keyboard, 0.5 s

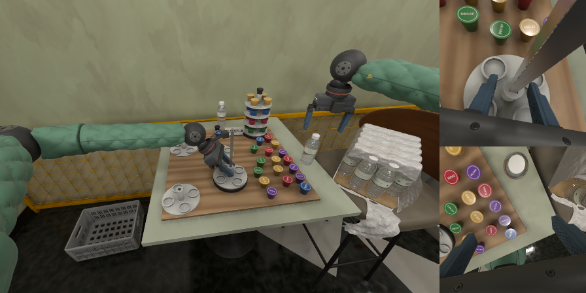R 377 324 558, 0 100 0, 99 0 -14, 110. L 44 493 518, 66 74 -9, -14 0 -99, 45. Base. Camera 566, 0 59 81, 100 0 0

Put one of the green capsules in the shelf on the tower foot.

L> a28 r32 w5 j1
